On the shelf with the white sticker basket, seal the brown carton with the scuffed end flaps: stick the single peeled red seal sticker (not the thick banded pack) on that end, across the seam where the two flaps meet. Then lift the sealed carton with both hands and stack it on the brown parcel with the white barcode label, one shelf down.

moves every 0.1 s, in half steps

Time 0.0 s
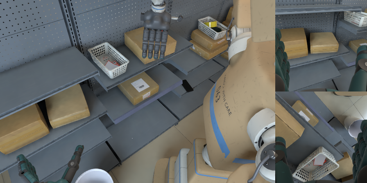C549 R525645457500600500487500401156t500404681i543593684m514593684r486593684l457593684e600541470 L426672315469512594595497532156t500597680i543407683m514407683r486407683l457407683e531661253

R508496500 L502496499
R508496500
R509496506502498500500
R510498517502494500500
R514500528504490499500
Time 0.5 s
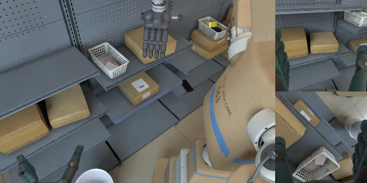C549 R526645460500600501490501400156t500404681i543593684m514593684r486593684l457593684e601543472 L426672315469512594595497532156t500597680i543407683m514407683r486407683l457407683e530661253

R517504541507486498500
R518508550507484498500
R520512559509482496500
R523516565512482495500
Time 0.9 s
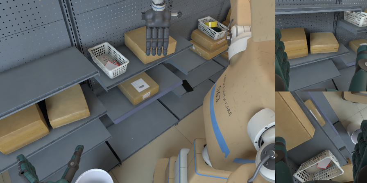C549 R528648472502600507503507400156t500404681i543593684m514593684r486593684l457593684e604555480 L426672315469512594595497532156t500597680i543407683m514407683r486407683l457407683e530661253

R526518570514482495500
R526522570514484493500e516572535
R530526571514486493500e507562520
R533528566515488491500e509576521
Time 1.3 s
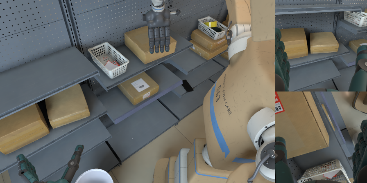C549 R530653485505599514514514402156t500404681i543593684m514593684r486593684l457593684e607571487 L426672316469512594595497532156t500597680i543407683m514407683r486407683l457407683e530661253

R531530557515490491500e506594524
R531530549515492491500
R529528540513494491500
R525524531509496490500
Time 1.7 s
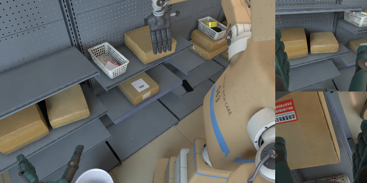C549 R534662497511596524523521405156t500404681i543593684m514593684r486593684l457593684e609585491 L426672315469512594595497532156t500597680i543407683m514407683r486407683l457407683e530661253

R521520522506498491500
R517516515505498495500
R513508507505498497500
R510500500
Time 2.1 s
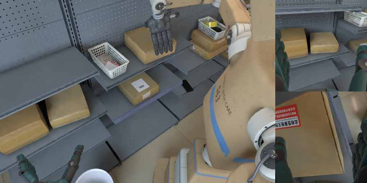C549 R536665501515595527525523406156t500404681i543593684m514593684r486593684l457593684e609596492 L426672315469512594595497532156t500597680i543407683m514407683r486407683l457407683e530661253

hold
hold
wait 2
R509494498
R511492499
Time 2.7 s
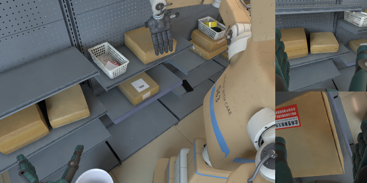C549 R536666501515595527525523406156t500404681i543593684m514593684r486593684l457593684e609596492 L426672315469512594595497532156t500597680i543407683m514407683r486407683l457407683e530661253

R511490497
hold
hold
hold
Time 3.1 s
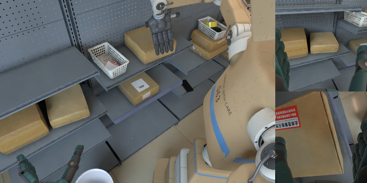C549 R537665500515595527525523406156t500404681i543593684m514593684r486593684l457593684e610593491 L426672315469512594595497532156t500597680i543407683m514407683r486407683l457407683e530661253

R506494500
R506484500e496518501 L504486499e492486506
R507468498e496502501 L504470499e492470506
R509452498e496484501 L503454497e490456506
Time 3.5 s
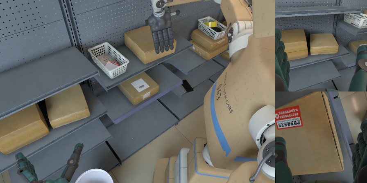C549 R537661501515595527525523406156t500404681i543593684m514593684r486593684l457593684e610591492 L426668316469512594595497532156t500597680i543407683m514407683r486407683l457407683e531658253

R509444498e496472501 L503448497e491452504
R509444498e496472501 L503446497e491452504
R509454498e496486501 L503456497e490454508
R508468500e497506503 L503470497e489456510
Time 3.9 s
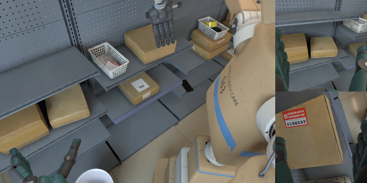C549 R537651501515595527525523406156t500404681i543593684m514593684r486593684l457593684e610580491 L426658315469512594595497532156t500597680i543407683m514407683r486407683l457407683e531649252

L502486499
R507494498
hold
hold
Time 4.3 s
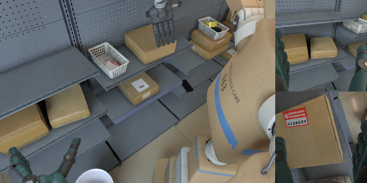C549 R537651501515595527525523406156t500404681i543593684m514593684r486593684l457593684e610579492 L426658316469512594595497532156t500597680i543407683m514407683r486407683l457407683e531646253

hold
R508496535492494498500t500503500i500496500m500496500r500496500l500496500
R509496570482488498500t500509500i500491500m500491500r500491500l500491500
R511498587477486501500t500511500i500488500m500488500r500488500l500488500
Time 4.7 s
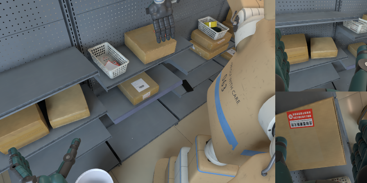C549 R537651508515596522529516406155t500407681i543589684m514589684r486589684l457589684e610577491 L426658315469512594595497532156t500597680i543407683m514407683r486407683l457407683e531646253

R512498585478486505500t500510500i500489500m500489500r500489500l500489500
R513498581479488509500t500510499i500489500m500489500r500489500l500489500
R513498581481492512500t500509499i500489500m500489500r500489500l500489500
R515500580484492515500t500509499i500489499m500489499r500489499l500489499
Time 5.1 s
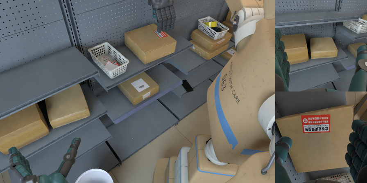C549 R538651527509599505537501407128t500420681i543574684m514574684r486574684l457574684e610580492 L426658316469512594595497532156t500597680i543407683m514407683r486407683l457407683e531646253

R515502574485492517500t500510499i500489499m500489499r500489499l500489499
R510500544491494512500t500511500i500489500m500489500r500489500l500489500
R506500510499498504500t500511500i500489500m500489500r500489500l500489500
R505496495t500511500i500494500m500494500r500494500l500494500
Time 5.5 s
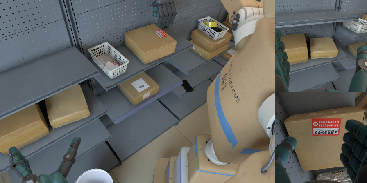C549 R539652538501600497541497409101t500432681i543559683m514559683r486559683l457559683e608585492 L426658316469512594595497532156t500597680i543407683m514407683r486407683l457407683e531646252

Rt500501500i500499500m500499500r500499500l500499500
Rt500506500i500497500m500497500r500497500l500497500
Rt500502500i500498500m500498500r500498500l500498500
Rt500504500
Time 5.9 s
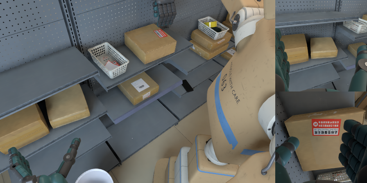C549 R540652538501600498541497409094t500436681i543557683m514557683r486557683l457557683e608584492 L426658315469512594595497532156t500597680i543407683m514407683r486407683l457407683e531646253

Rt500500499
R506506491t500508500i500496500m500496500r500496500l500496500
R510532486t500503500i500499500m500499500r500499500l500499500
R515554481
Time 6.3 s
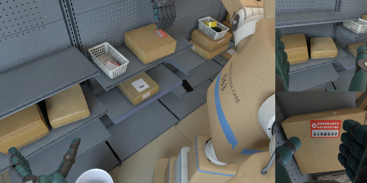C549 R540656537501600498541498409089t500440680i543555683m514555683r486555683l457555683e609586492 L426658315469512594595497532156t500597680i543407683m514407683r486407683l457407683e531646253

R517564482502500500500
R515556483i500501500m500501500r500501500l500501500
R512542486i500501500m500501500r500501500l500501500
R508528492
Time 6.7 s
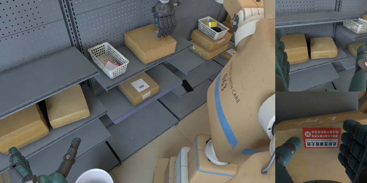C549 R542670534501600499541498409089t500440680i543556683m514556683r486556683l457556683e612591491 L426658316469512594595497532156t500597680i543407683m514407683r486407683l457407683e531646253

R504518493
R503512495
hold
hold
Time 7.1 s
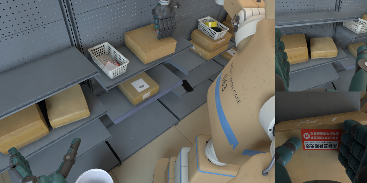C549 R542671534501600500541500409090t500440680i543556683m514556683r486556683l457556683e612593491 L426658315469512594595497532156t500597680i543407683m514407683r486407683l457407683e530646253

hold
Rt500505500i500495500m500495500r500495500l500495500
Rt500510500i500490500m500490500r500490500l500490500
Rt500512500i500488500m500488500r500488500l500488500
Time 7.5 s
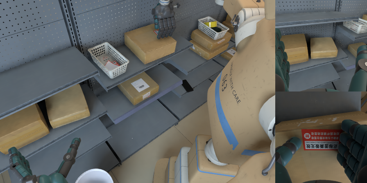C549 R542671534501600500541500409082t500442680i543550683m514550683r486550683l457550683e612593491 L426658316469512594595497532156t500597680i543407683m514407683r486407683l457407683e530646253

Rt500512500i500488500m500488500r500488500l500488500
Rt500512500i500488500m500488500r500488500l500488500
Rt500512500i500488500m500501500r500501500l500488500
Rt500512500i500488500m500502500r500502500l500488500
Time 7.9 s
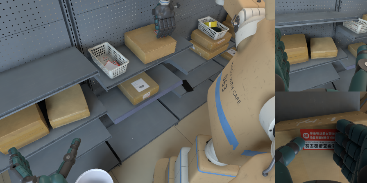C549 R542671533501600500541500409067t500449680i543542684m514542684r486542684l457542684e612593491 L426658315469512594595497532156t500597680i543407683m514407683r486407683l457407683e530646253

R504504501498502500500t500512501i500488500l500488500
R504506499t500512501
Rt500512500i500487499l500487499
Rt500512500
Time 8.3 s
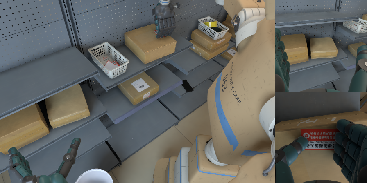C549 R542671534500600500541500409059t500457681i543542684m514542684r486543684l457542684e612593491 L426658315469512594595497532156t500597680i543407683m514407683r486407683l457407683e530646253

Rt500513499
Rt500501499
hold
R507506498
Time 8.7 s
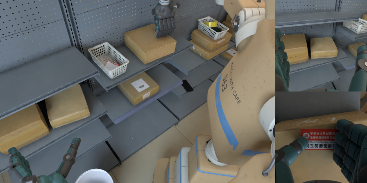C549 R542671533501600500541500409059t500457680i543542684m514542684r486542684l457542684e612593491 L426658315469512594595497532156t500597680i543407683m514407683r486407683l457407683e530646253

Rt500501500i500487499l500499499
Rt500507499i500496499m500496499r500496499l500496499
Rt500516497i500493498m500493498r500493498l500493498
Rt500524494i500489498m500489498r500489498l500489498
hold
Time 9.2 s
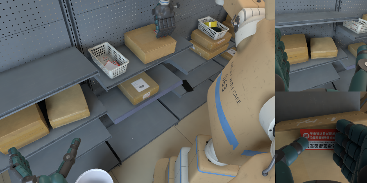C549 R542671534501600500541500409057t500458680i543542684m514542684r486542684l457541684e612593491 L426658315469512594595497532156t500597680i543407683m514407683r486407683l457407683e530646253

hold
hold
R507498498t500520495i500490498m500490498r500490498l500490498
R505492497t500516497i500492499m500492499r500492499l500492499
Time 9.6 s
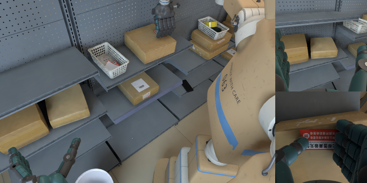C549 R542671534501600499541499409057t500458680i543542684m514542684r486542684l457542684e612593491 L426658315469512594595497532156t500597680i543407683m514407683r486407683l457407683e530646253

R507492487499504498500t500513498i500493499m500493499r500493499l500493499
R508492475500508498500t500510498i500494499m500494499r500494499l500494499
R508492461500514498500t500509499i500495499m500495499r500495499l500495499
R508494451500516498500t500508499
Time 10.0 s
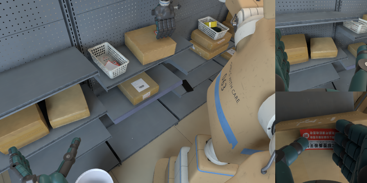C549 R542671528502600500534499406056t500458680i543540683m514540683r486540683l457540683e614589491 L426658316469512594595497532156t500597680i543407683m514407683r486407683l457407683e531646253

R509494449500518498500t500507499i500497499m500497499r500497499l500497499
R509496447499520498500i500498500m500498500r500498500
R510498453499522498500t500506499l500498500
R508498459499522498500
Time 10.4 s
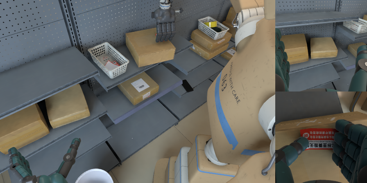C549 R543671518503600500519499402055t500458680i543540683m514540683r486540683l457540683e616581491 L426658315469512594595497532156t500597680i543407683m514407683r486407683l457407683e530646253

R509498463499522498500t500505500
R509498465499522498500
R508496467499522498500
R509496471499522498500
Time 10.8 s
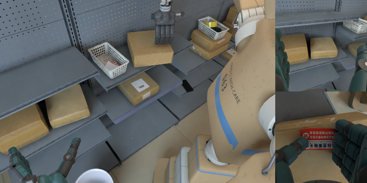C549 R543671512504600499504499400056t500458680i543540683m514540683r486540683l457540683e616576491 L426658315469512594595497532156t500597680i543407683m514407683r486407683l457407683e530646253

R509496473499524496500
R508496475499524496500
R508496477499524498500
R508496477499524498500
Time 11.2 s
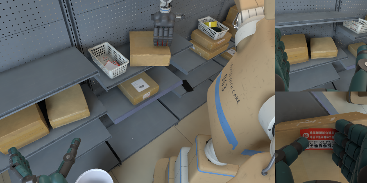C549 R543671507504600498488499401056t500458680i543540683m514540683r486540683l457540683e616574490 L426658315469512594595497532156t500597680i543407683m514407683r486407683l457407683e530646253

R507496479499524498500
R507496481499524498500
R506496483499524498500
R504496483499524498500
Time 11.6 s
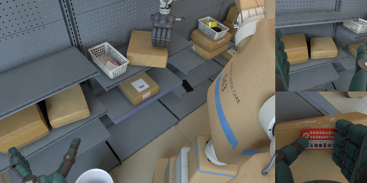C549 R542671503504600497472499404056t500458680i543540683m514540683r486540683l457540683e616574490 L426658315469512594595497532156t500597680i543407683m514407683r486407683l457407683e530646253

R504496483499526498500
R504496484499526498500
R505498487499524498500
R505498489499524498500
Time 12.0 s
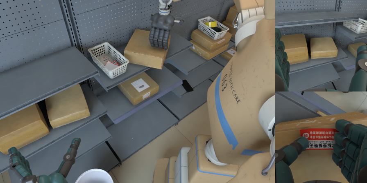C549 R541671501504600497457499410056t500458680i543540683m514540683r486540683l457540683e616575491 L426658315469512594595497532156t500597680i543407683m514407683r486407683l457407683e530646253

R504496491500524500500
R502496490500526500500
R502496492498526500500
R501496494498524500500
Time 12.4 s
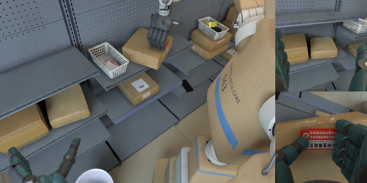C549 R539671499502600496443498418056t500458680i543540683m514540683r486540683l457540683e616575491 L426658315469512594595497532156t500597680i543407683m514407683r486407683l457407683e530646253

R501498496500524500500
R500496498502524500500
R502496500501526502500
R503496505501526502500
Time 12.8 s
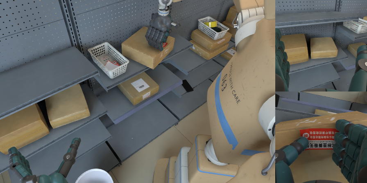C549 R538671499501600498430499429056t500458680i543540683m514540684r486540683l457540683e616576491 L426658316469512594595497532156t500597680i543407683m514407683r486407683l457407683e530646253

R502496509501524502500
R503496511500522500500
R506496508500514500500
hold
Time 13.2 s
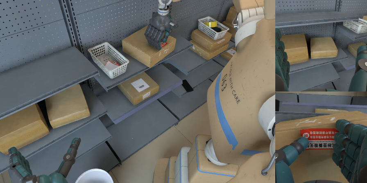C549 R538671501500600498422499437056t500458680i543540684m514540684r486540684l457540684e616577491 L426658316469512594595497532156t500597680i543407683m514407683r486407683l457407683e530646253

R506496501
hold
hold
R509498506500508500500
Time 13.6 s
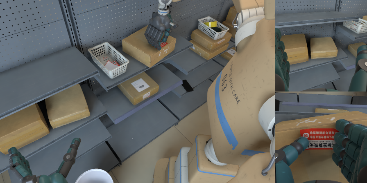C549 R537671501500600498422499437056t500458680i543540684m514540684r486540684l457540684e616577491 L426658315469512594595497532156t500597680i543407683m514407683r486407683l457407683e531646253

R511498513498514500500
R511496521497516497500
R512496526495516497500
R516498527495516497500
